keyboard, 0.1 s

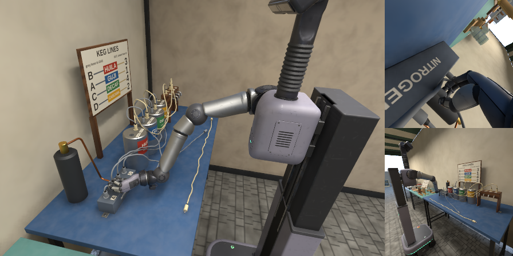R -296 633 650, -92 10 38, -38 1 -92, 9, tips 12 27 104, 19 50 105, 5 46 105, -8 36 47. Base. Camera 726, 3 48 88, 100 -5 0

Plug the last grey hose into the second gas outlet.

> f2 w1 k1 j1 x9 middle 0 -1 0
